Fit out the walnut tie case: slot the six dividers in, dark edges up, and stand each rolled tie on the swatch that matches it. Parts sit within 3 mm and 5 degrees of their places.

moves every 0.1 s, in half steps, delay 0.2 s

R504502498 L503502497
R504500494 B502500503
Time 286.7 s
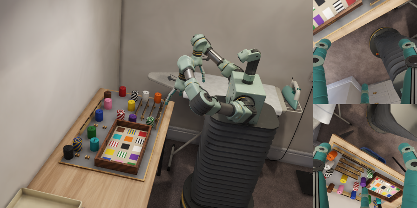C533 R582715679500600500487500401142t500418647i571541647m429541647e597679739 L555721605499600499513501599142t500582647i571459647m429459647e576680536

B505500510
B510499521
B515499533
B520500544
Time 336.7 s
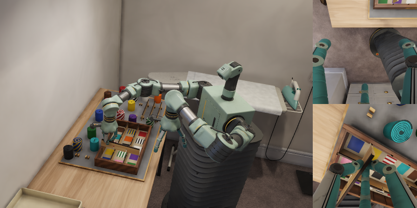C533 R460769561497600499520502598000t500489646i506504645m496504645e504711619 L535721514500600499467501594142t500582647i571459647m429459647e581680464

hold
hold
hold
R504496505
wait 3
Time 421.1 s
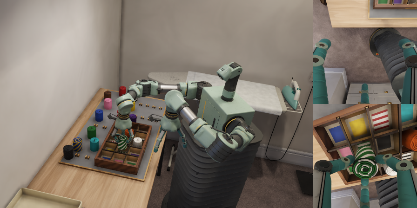C533 R480767567500600500584500555048t500468646i528516646m472516646e503719632 L535721514500600499467501594142t500582647i571459647m429459647e582680465

R503546503
R501552502
R503550501
R501540502
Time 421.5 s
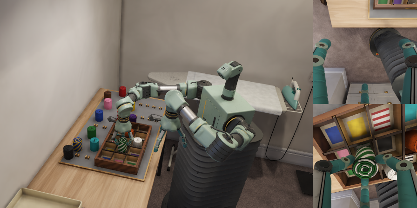C533 R480772567501600501584499555048t500468646i528516646m472516646e503724632 L535721514500600499467501594142t500582647i571459647m429459647e581680464

R503528501
R501516502
hold
hold
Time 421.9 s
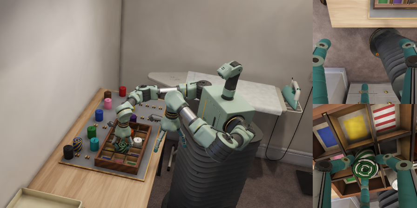C533 R480780567501600501584499555048t500468646i528516646m472516646e504729632 L535721514500600499467501594142t500582647i571459647m429459647e581680464

Rt500508498i491493497m509494497
R503500501500502500500t500503499i497498499m503498499
Rt500499500i501500500m499500500
R503498501t500498500i502501500m498501500
R503490503t500497500i502501500m497502500
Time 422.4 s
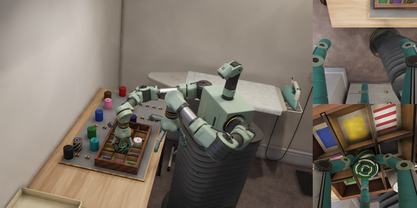C533 R480781567500600501584499554050t500468646i529517646m472516646e504730632 L535721514500600499467501594142t500582647i571459647m429459647e581680464

R503476503500498500500t500496500i503502500m496502500
R502460508t500495500i504502500m496502500
R501448517500500500500i503502500m497502500
R502446539500504500500
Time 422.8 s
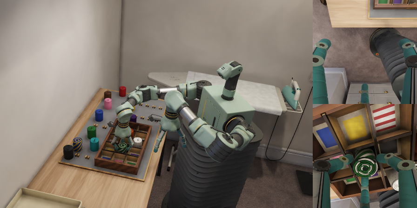C533 R480779567501600501584499554057t500464646i532518647m468518646e504729632 L535721514500600499467501594142t500582647i571459647m429459647e581680464

R504452562500506500500t500499500
R504466591498508501500
R505480612498510501500
R506490627500510500500e516506616
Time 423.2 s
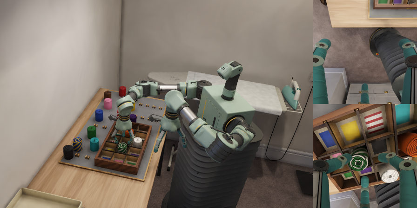C533 R480771574500600501585499553062t500461646i534520647m466520646e503724637 L535721514500600499467501594142t500582647i571459647m429459647e581680464

R506496634500510500500e523508617
R506498634500512500500e530512612
R506496634500512500500
R506496634502512499500
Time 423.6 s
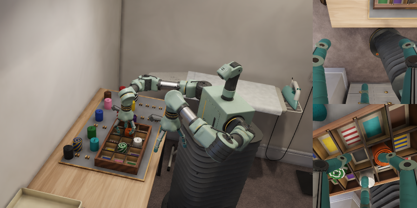C533 R481770595500600500588500548063t500461646i534520647m466520646e505724656 L535721514500600499467501594142t500582647i571459647m429459647e581680464

R506498634501512497500
R506498634501512497500
R506498632500512500500
R507496631500510500500
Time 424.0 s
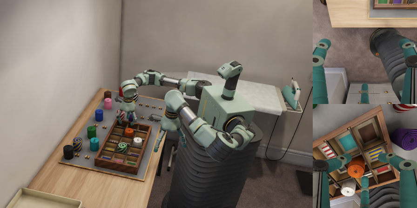C533 R481770617500600500591500541063t500461646i534520647m466520646e513724676 L535721514500600499467501594142t500582647i571459647m429459647e581680464

R506496634500510500500
R508496633500512500500
R506498634500512500500
R507498631501512502500
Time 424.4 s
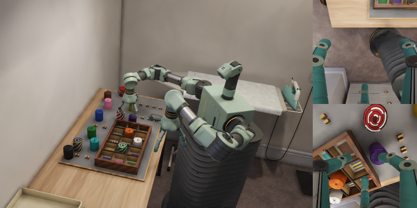C533 R482770640501600500594500535063t500461646i534520647m466520646e523722693 L535721514500600499467501594142t500582647i571459647m429459647e581680464

R506496632502512499500
R506496632502512499500
R507498629502512499500
R508502622501510502500
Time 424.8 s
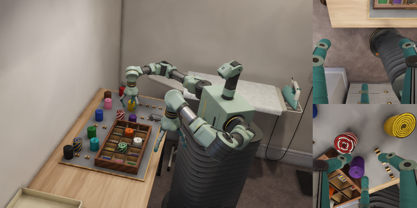C533 R483770662500600500596500528063t500461646i534520647m466520646e536720706 L535721514500600499467501594142t500582647i571459647m429459647e581680464

R506504609501510502500
R506506585
R505510559500506500500
R504510533
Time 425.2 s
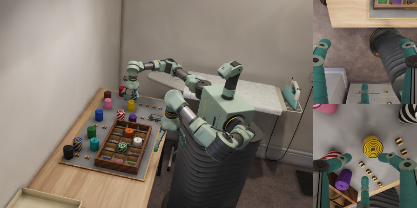C533 R484771682500600500597500523063t500461646i534520647m466520646e546718713 L535721514500600499467501594142t500582647i571459647m429459647e581680464

R502508514
hold
hold
hold
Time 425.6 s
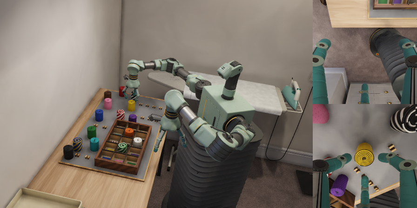C533 R484773688500600500598500521063t500461646i534520647m466520646e549717715 L535721514500600499467501594142t500582647i571459647m429459647e581680464

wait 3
R503496497
hold
R503496497
hold
hold
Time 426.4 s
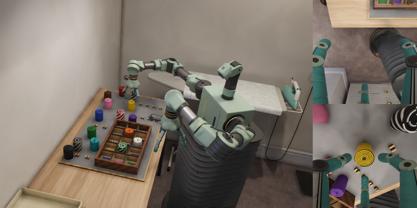C533 R484773688500600500598500521063t500461646i534520647m466520646e549717715 L535721514500600499467501594142t500582647i571459647m429459647e581680464

R504502498
R503508497
R503522497
R501534497
R501544497
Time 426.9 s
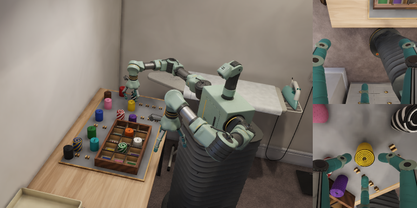C533 R484774688500600500598500521063t500461646i534520647m466520646e549718715 L535721514500600499467501594142t500582647i571459647m429459647e581680464

R502544499
R504534498
R504524498501500502500
hold
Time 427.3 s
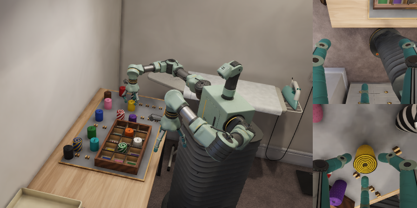C533 R484781688501600500598499521063t500461646i534520647m466520646e549719715 L535721514500600499467501594142t500582647i571459647m429459647e581680464

hold
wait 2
Rt500508500i493496500m507496500
Rt500511500i490494500m510494500
Rt500511500i490494500m510494500
